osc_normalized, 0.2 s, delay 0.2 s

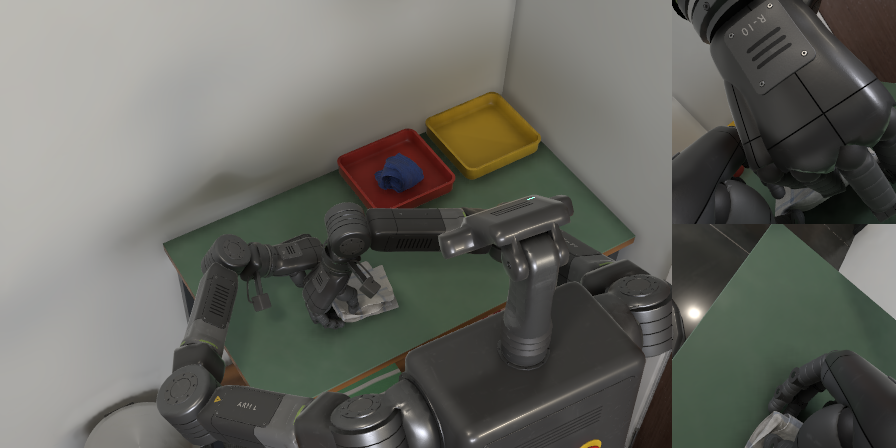R 427 65 22, 2 -44 -90, 5 90 -44, 17, tips 15 32 123, 25 63 125, 6 64 125, -10 41 62, -22 40 54. L 506 60 22, -6 -44 -89, 5 89 -45, 17, tips 16 -32 123, 25 -64 126, 6 -63 125, -10 -41 60, -22 -40 54. Base. Camera -581 574 1588, 58 -29 -76, -45 -89 -1

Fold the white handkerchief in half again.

[0.004, 0.002, 0.012, 0.035, -0.009, -0.001, 0.08, 0.000, 0.000, 0.000, 0.000, 0.000, 0.000, 0.000, 0.000, 0.000, 0.000, 0.000, 0.008, 0.005, 0.001, 0.009, 0.000, 0.004, 0.012, 0.034, 0.008, 0.000, 0.04, 0.003, 0.015, -0.002, -0.002, 0.009, -0.004, 0.000, 0.000, 0.000, 0.001, -0.001, 0.007, -0.001, 0.001, 0.008, 0.000, 0.000, 0.000]
